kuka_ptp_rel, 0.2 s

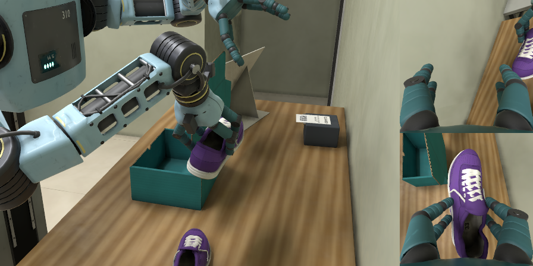R joints 52 40 -44 108 80 -85 59, 488 -79 284, 13 53 -84, 99 -12 8, 51, tips 19 -29 130, 19 39 131, -19 39 131, -19 -36 131. L joints 82 47 -60 122 55 -75 81, 545 85 458, 77 -33 -55, -64 -31 -71, 112, tips 19 66 131, 19 -66 131, -19 -66 131, -19 66 131. Torso joints 762. Base. Camera 671 -837 636, -24 88 -40, 96 27 1

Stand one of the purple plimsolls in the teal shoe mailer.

R: PTP_REL {A1 -1.02, A2 1.91, A3 1.95, A4 8.44, A5 2.79, A6 -1.40, A7 6.54}
R: GRIP(36.5)
